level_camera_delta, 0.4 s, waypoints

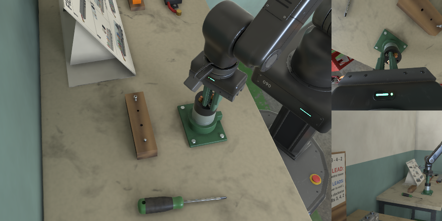R 128 609 456, 0 100 1, -78 0 62, 11. Camera 731, 3 82 58, 100 -4 0

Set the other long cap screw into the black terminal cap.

R498489501500498500500
